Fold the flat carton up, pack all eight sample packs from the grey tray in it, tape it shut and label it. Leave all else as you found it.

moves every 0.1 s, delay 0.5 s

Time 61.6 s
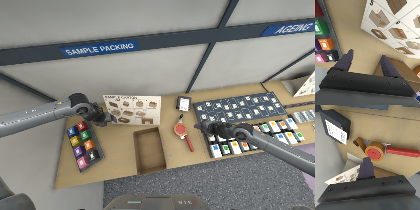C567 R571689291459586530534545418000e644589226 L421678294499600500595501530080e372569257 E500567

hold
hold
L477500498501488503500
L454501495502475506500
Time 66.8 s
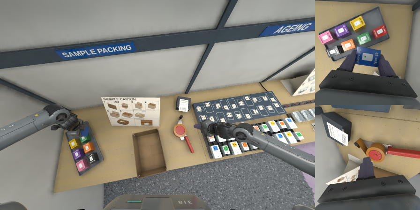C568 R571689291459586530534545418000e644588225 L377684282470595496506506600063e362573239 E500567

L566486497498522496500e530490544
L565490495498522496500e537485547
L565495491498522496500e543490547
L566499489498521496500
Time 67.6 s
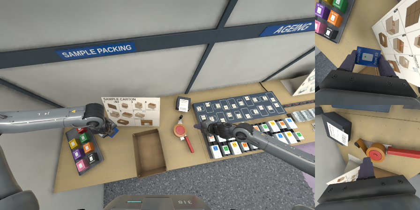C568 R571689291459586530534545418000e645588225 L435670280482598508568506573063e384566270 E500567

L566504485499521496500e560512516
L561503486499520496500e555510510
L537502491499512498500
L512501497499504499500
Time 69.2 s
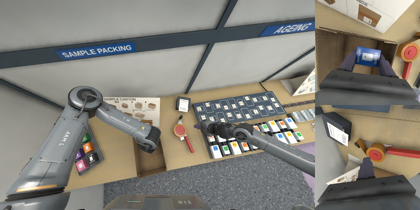C568 R571689291459586530534545418000e644588226 L492694271499596528597495522063e441589290 E500567

L499525500e490518490
L500517500501500499510e494512493
L500508500501500499508e496506496
Le498502498
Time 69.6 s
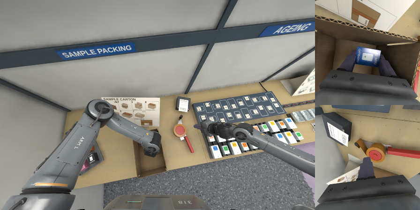C568 R571689291459586530534545418000e644589226 L493712273499592538597492521063e441605283 E500567

hold
L500500500
hold
hold
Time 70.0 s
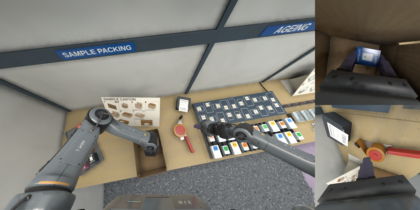C568 R571689291459586530534545418000e644588226 L493720273500592539597491521064e438611280 E500567

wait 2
L499476499498500501500
L498451498496500501500e487486507
L495440497492500501500e485475513
L491438493486500501500e491455520
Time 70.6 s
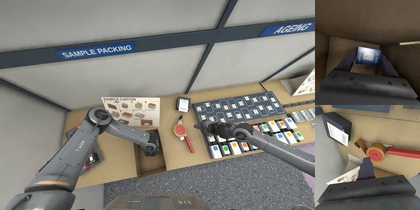C568 R571689291459586530534545418000e644589226 L493720273500592539597491521071e438611280 E500567

L486437492483499502500e495432525
L478441493484496502503e487427519
L460461499489487502500e465451504
L442484505495478503505e446477492
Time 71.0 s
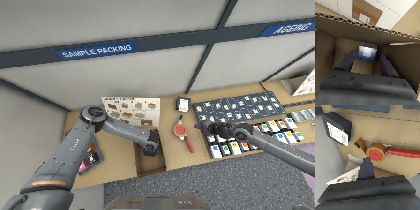C568 R571689291459586530534545418000e644589226 L492702272500595532598493521071e433605283 E500567

L433496509498473503500e438489482
L433500511500472503507e437490477
L433501511501472503500
L433502510501473503500
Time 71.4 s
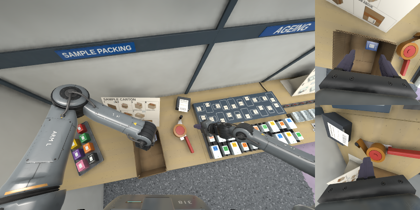C568 R571689291459586530534545418000e644589225 L481679269497599512595500531071e424579290 E500567

L433505508501473503500
L433508506501472503500e452495458
L435511503501472503500e460497458
L435514501501473503503e463504454
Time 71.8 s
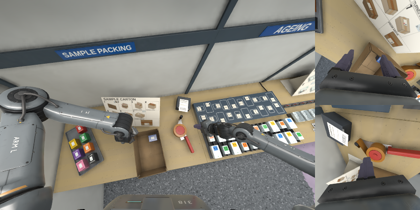C568 R571689291459586530534545418000e644588225 L452678274488599508574503567078e397574280 E500567

L435516499502473503500e469507454
L435517497502473503500
L436518497501473503500
L437518497501473502500
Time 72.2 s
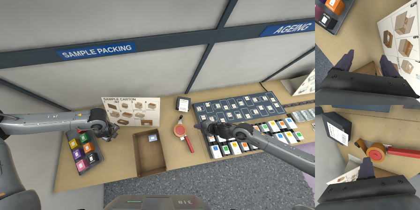C568 R571690291459586530534545418000e644589226 L422682277482598503539505592078e375573261 E500567

L436518497502473502500
L436518496502473503500
L440519497501474503500
L446522498501476502500
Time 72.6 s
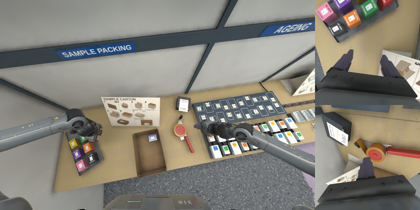C568 R571689291459586530534545418000e644588225 L393689276478597496498504600081e364574243 E500567

L463530499501484502500
L481535499501492501500
L495524500
L499508500
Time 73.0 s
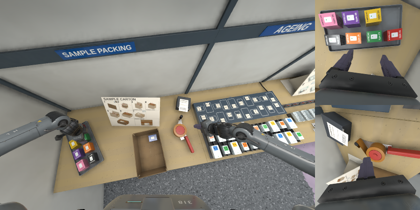C568 R571689291459586530534545418000e644588225 L365698274478597488458501591081e362576236 E500567

hold
hold
L501513500500500500496
L501525499
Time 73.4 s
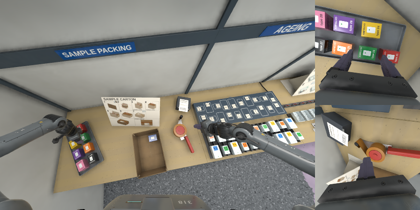C568 R571689291459586530534545418000e644588225 L355710273479597486444500583081e364583240 E500567

L502525499499501500500
L500519500
L499512500
L500506500501500500481
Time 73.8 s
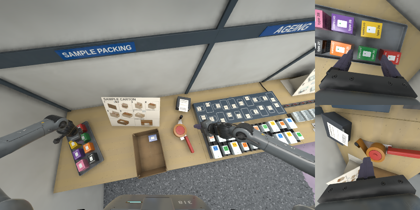C568 R571689291459586530534545418000e644588225 L354712274479597486444500583081e365584241 E500567

hold
hold
hold
L500497500
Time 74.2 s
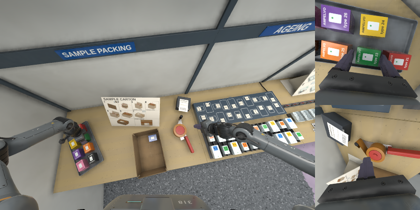C568 R571689291459586530534545418000e644588225 L354721273478596485444500583077e369590245 E500567

L500478500500500500493
L501457500
L505447501500502500500
L514450501499506500500e487472479
L532460504498514499500
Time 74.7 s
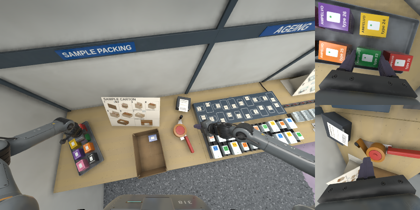C568 R571689291459586530534545418000e644588225 L355722273479597486444500583063e369590245 E500567

L549469506498521498500
L557474506498524497500
L558476507498525497500
L558476507499525497500
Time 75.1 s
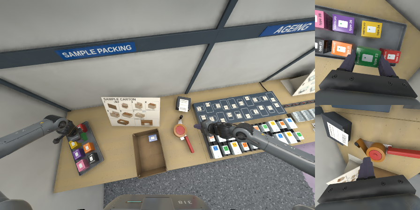C568 R570689291459586530534545418000e645588225 L357703274478597487447499585063e362578235 E500567

L559476507499525497500e508495522
L558477506498525497500e513494530
L558476507498525497500
L559477505498525497500
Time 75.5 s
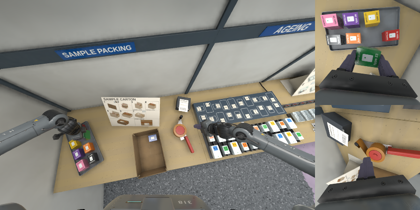C568 R571689291459586530534545418000e644589226 L378690276478597492476503597063e362575236 E500567

L560480502499525497500e525491540
L561485498499525497500e531489544
L562491493498525497500e538488547
L561497486498525497500e544492545
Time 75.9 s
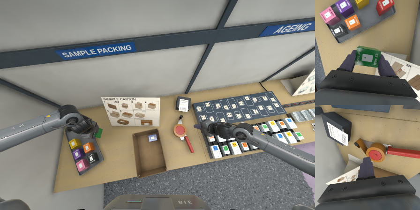C568 R571689291459586530534545418000e644589226 L404679279480598498515505599063e367573248 E500567

L560501482499524497500e549499541
L560504480499523497500
L562504480499523497500e561506535
L561504480498524497500e567498531
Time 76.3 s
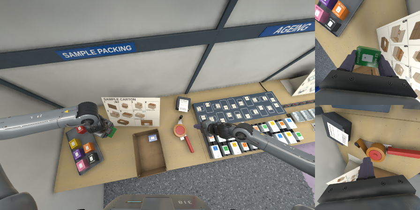C568 R571690291459586530534545418000e644588226 L431671279485599503551505586063e381569267 E500567

L560503480498524497500
L560503480499523497500
L556503480499522497500
L534502488499513498500
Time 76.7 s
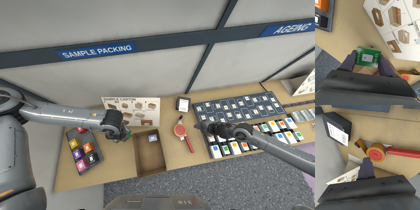C568 R571690291459586530534545418000e644589226 L458672271490599506579504561063e405570284 E500567

L511500496500504499500
hold
hold
L501517500
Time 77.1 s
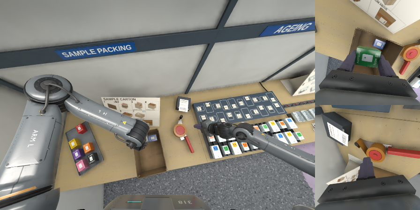C568 R571689291459586530534545418000e644588225 L484673262497600507596501529063e433572292 E500567

L502534500502500500500e509523497
L506542498507500499500e517530496
L511543497511499497500e524534493
L513543496512499497500
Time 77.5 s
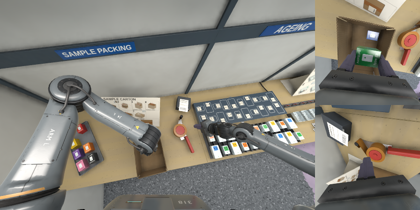C568 R571689291459586530534545418000e645588225 L490673260499600507598500521063e436573292 E500567

L512542497511500497500
L508540498508500498500e505539486
L503538499e488541484
L499534500e479536484
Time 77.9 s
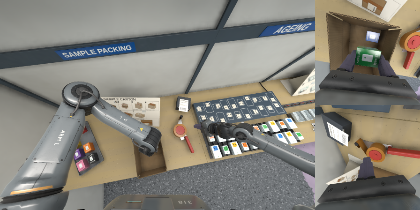C568 R571690291459586530534545418000e644589226 L492689260499599513598498521063e443587290 E500567

L499529501e479529485
L500523500e487520488
L500517500500500499510e492512492
L500509500500500500508e495506496
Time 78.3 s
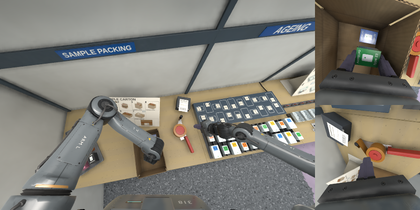C568 R571690291459586530534545418000e644589226 L496707259502596527597492521063e446604284 E500567

L499502500500500500500
hold
hold
hold
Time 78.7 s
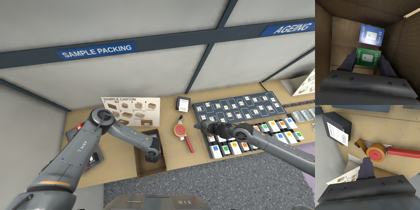C568 R571689291459586530534545418000e644588226 L496719258502596527597492521063e440613279 E500567

hold
hold
L499475500
L498450501498500500500e491483510
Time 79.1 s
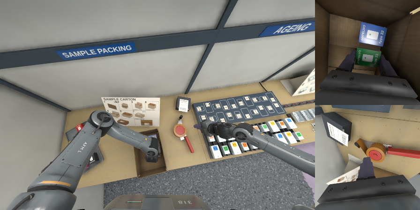C568 R571690291459586530534545418000e644589226 L496720259502596527597492521071e439614278 E500567

L493439503494500501500e490472516
L488436505490500503500e494452524
L483436506488499503500e496428528
L475442508488496503503e486424521
L458463512492488502500e459448506
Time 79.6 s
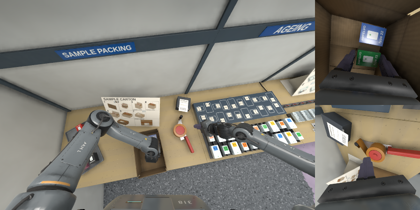C568 R571690291459586530534545418000e644589226 L496713258503596526597492521071e437610280 E500567

L443484516496480501505
L435496519498476501500
L435500521499475501500
L435502520500475501500
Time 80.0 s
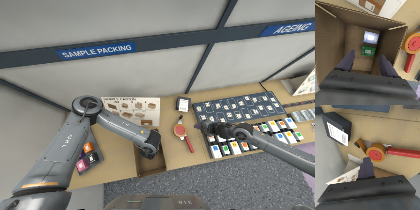C568 R571690291459586530534545418000e644589225 L490685261500599512597497523071e432583290 E500567

L435503519500475500504e436489457
L435505517500475500500e445490454
L435507517500475501500e452495453
L435510514500474501500e458505449
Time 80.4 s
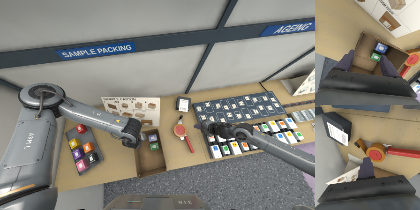C568 R571689291459586530534545418000e644588225 L465678268496600506586500552076e402575282 E500567

L435511512501474501500
L435514510501475501500
L436515511500475500500
L435515511500474500500
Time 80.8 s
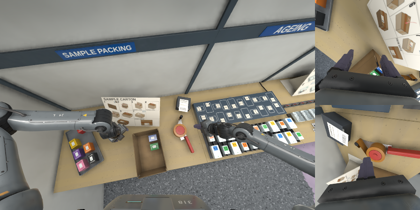C568 R571690291459586530534545418000e644589226 L436680277494600503560501580080e376572262 E500567

L435515510501474501500
L436515509501475501500e495501487
L436515510500475501500e499501497
L435515511500475501500e501503501
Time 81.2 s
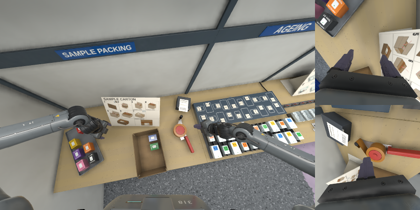C568 R571689291459586530534545418000e644588226 L407686282492600501524501597080e364573243 E500567

L436515510501475501500e503508506
L438516509501475501500e506512513
L444520509500477500500e512515520
L462529507500485500500
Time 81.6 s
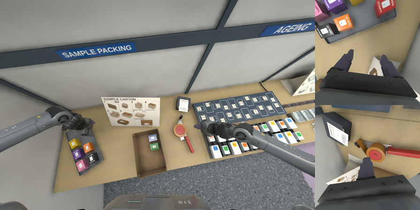C568 R571689291459586530534545418000e644588226 L378693286492600498485501599080e362574237 E500567

L480535503501493501500
L494525500501497501500
L499508500
hold
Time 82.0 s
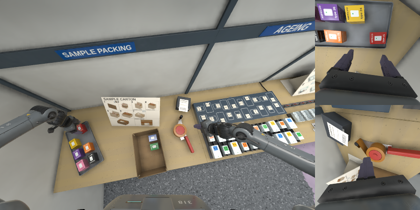C568 R571689291459586530534545418000e644588226 L350700291493600495448501586080e365579243 E500567

L500500501
hold
L500502500
L499513501
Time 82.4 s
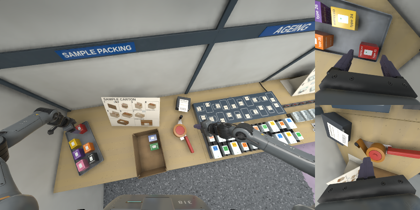C568 R571690291459586530534545417000e644589226 L342711292493600495439500579080e370587249 E500567

L499524502
L501525501
L501519500
L499511500
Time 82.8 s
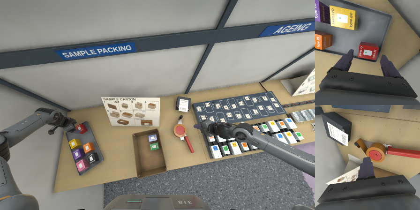C568 R571690291459586530534545418000e644589226 L342711292493600495439500579080e370587249 E500567

L499506500500500500478
L500503500
hold
hold
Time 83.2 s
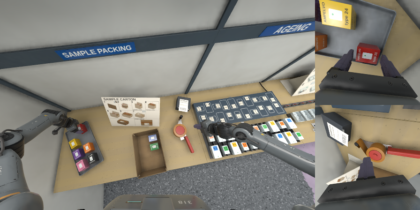C568 R571690291459586530534545418000e644589226 L342720292493600495439500579080e375596252 E500567

hold
hold
L500496500500500500492
L500477500
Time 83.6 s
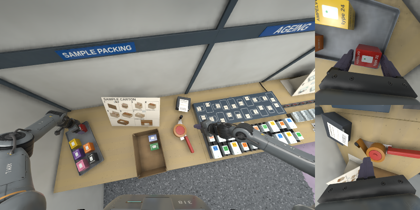C568 R571690291459586530534545418000e644589226 L342723292493600495439500579067e377598253 E500567

L500457500500500500504
L504448499500503500500
L515450498499507500500e479460478
L535461496499513499500e484468479
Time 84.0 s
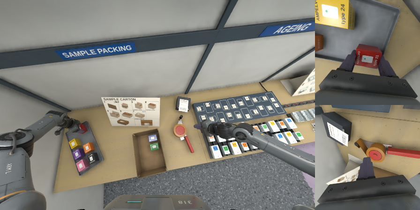C568 R571690291459586530534545418000e644589226 L342722292493600495439500579063e376597253 E500567

L552472493499519499500
L559477491499523499500
L560479493499524499500
L560479494499524499500
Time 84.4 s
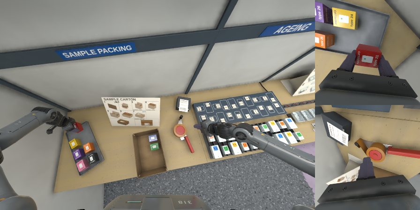C568 R570690291459586530534545418000e644589226 L345702292492600496443499582063e366580244 E500567

L560479494499524498500
L559480492499523498500e503493509
L559480493499523499500
L560480493499524499500
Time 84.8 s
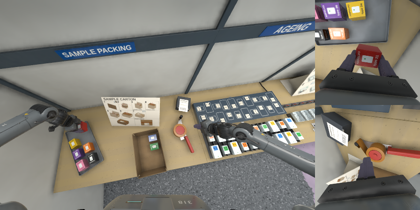C568 R571689291459586530534545418000e644588226 L369691289492600497473501596063e362573236 E500567

L560480492499524499500
L560481492499523499500
L560483491499523499500e520495537
L560487488499523499500e526495541
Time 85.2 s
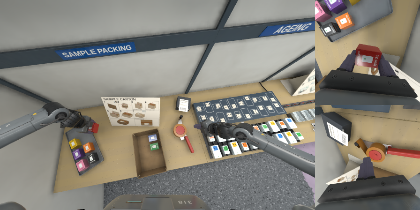C568 R571689291459586530534545418000e644589226 L396681286493600499509502600063e363571240 E500567

L560491485499524499500e530498543
L560497481500523498500e538503542
L559501478500522498500e544506542
L559502477499522499500
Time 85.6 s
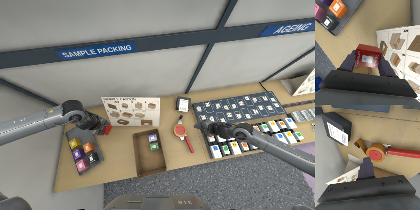C568 R571689291459586530534545418000e644588226 L423673282494600501544502590063e369569253 E500567

L559503477499522499500
L559504476499522499500
L559504476499522499500e574501531
L559503476500522499500e578496525
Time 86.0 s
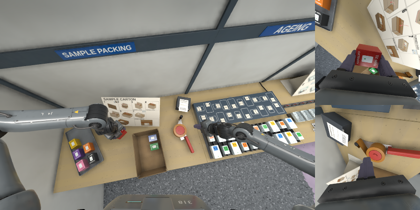C568 R571689291459586530534545418000e644588226 L449671274496600502573501569063e386570272 E500567

L555503478500521499500e570504514
L534502485500513499500e539506506
Le511503501
hold
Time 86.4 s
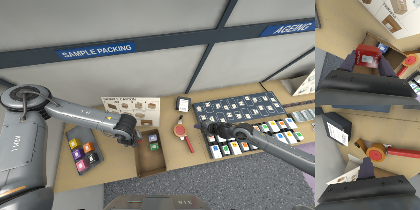C568 R571689291459586530534545417000e644588226 L475673264498600502592501540063e416573288 E500567

L499500501
L501503500
L502518498
L504533495501500499500
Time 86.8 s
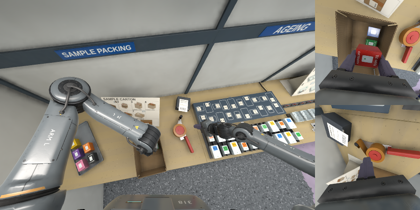C568 R571689291459586530534545417000e644588226 L491674257499600502598500521063e435575292 E500567

L509540486502500497500
L514540479504500496500e521533493
L517539475505500496500e526535490
L517538476504500496500e521536487
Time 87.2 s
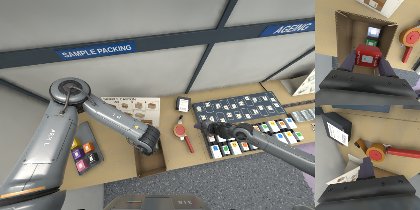C568 R571689291459586530534545418000e644588225 L491677257499600502598500521063e435578292 E500567

L511539484503500497500
L505539493e498532486
L502537498e485535483
L500534499e480533482
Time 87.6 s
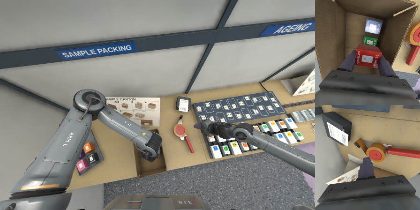C568 R571689291459586530534545418000e644589226 L497695249504600507598495521063e443593288 E500567

L499526499e487521487
L499518500500500499510
L500508501500500499508
L500502501
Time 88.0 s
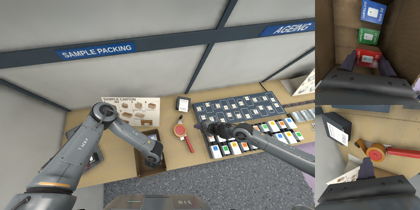C568 R571689291459586530534545418000e644589226 L500712245506599510597492521063e444609281 E500567

hold
hold
hold
hold
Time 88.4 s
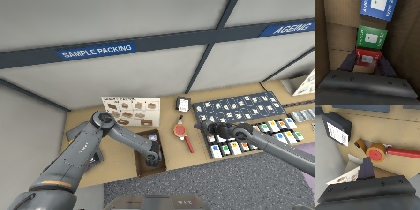C568 R571690291459586530534545418000e644589226 L500721244507599510597491521063e441615278 E500567

hold
L499476501500500501500
L497451504499500501500
L492442513498500502500e492468519
L486442521497500503500e490459521
L483442525496500504500e488451521
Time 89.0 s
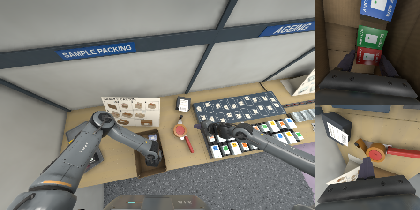C568 R571690291459586530534545418000e644589226 L500721244507599510597491521071e440615278 E500567

L479444525495498504500e485441519
L466458525496491503500
L452474525497482501504
L442489522497476499500
